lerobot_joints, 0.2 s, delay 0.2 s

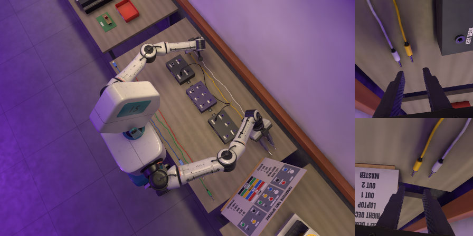R joints 89 19 -113 50 63 -86 -63, 651 -380 86, 17 -67 -73, 98 20 4, 36. L joints 87 27 -103 47 62 -89 -69, 631 440 87, 5 59 -80, -100 6 -2, 36. Torso joints 403. Base. Camera 139 -371 1459, 11 29 -95, 84 -53 -6
{"right_j1.pos": 89.0, "right_j2.pos": 19.5, "right_j3.pos": -113.3, "right_j4.pos": 50.4, "right_j5.pos": 63.0, "right_j6.pos": -86.2, "right_j7.pos": -63.3, "right_grip.pos": 28, "left_j1.pos": 86.6, "left_j2.pos": 26.9, "left_j3.pos": -102.7, "left_j4.pos": 46.5, "left_j5.pos": 62.5, "left_j6.pos": -88.6, "left_j7.pos": -69.4, "left_grip.pos": 28, "t1.pos": 403.2, "forward.pos": 0.0, "left.pos": 0.0, "turn_left.pos": 0.0}

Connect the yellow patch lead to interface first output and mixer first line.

{"right_j1.pos": 84.6, "right_j2.pos": 15.1, "right_j3.pos": -115.5, "right_j4.pos": 43.5, "right_j5.pos": 59.9, "right_j6.pos": -84.1, "right_j7.pos": -65.0, "right_grip.pos": 28, "left_j1.pos": 83.2, "left_j2.pos": 23.3, "left_j3.pos": -104.2, "left_j4.pos": 41.5, "left_j5.pos": 59.7, "left_j6.pos": -85.8, "left_j7.pos": -69.5, "left_grip.pos": 28, "t1.pos": 403.3, "forward.pos": 0.0, "left.pos": 0.0, "turn_left.pos": 0.0}
